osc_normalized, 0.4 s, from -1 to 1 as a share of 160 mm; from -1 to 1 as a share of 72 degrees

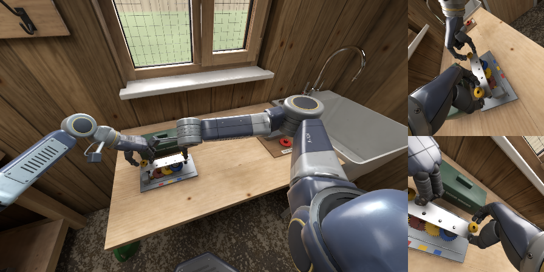R 505 -70 90, 0 0 -100, 100 -8 0, 35, tips 15 22 125, 24 71 125, 6 72 126, -10 41 63, -22 40 58. L 507 94 90, 0 0 -100, -11 99 0, 35, tips 15 -21 124, 24 -71 125, 6 -72 125, -10 -40 65, -21 -38 58. Base. Head -18 43. Camera 112 -25 551, 69 -23 -69, -31 -95 0

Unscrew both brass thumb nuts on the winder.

[0.001, 0.002, -0.012, -0.004, -0.003, -0.303, 0.66, -0.001, 0.043, 0.000, 0.000, -0.048, 0.007, 0.000, -0.045, 0.001, 0.000, -0.006, 0.013, 0.005, -0.008, 0.011, -0.001, -0.002, -0.012, -0.005, -0.002, -0.338, 0.72, 0.003, -0.078, 0.002, 0.001, 0.052, 0.001, 0.001, 0.054, 0.001, 0.000, 0.000, 0.006, -0.003, -0.007, 0.014, 0.000, 0.000, 0.000, 0.000, 0.000]
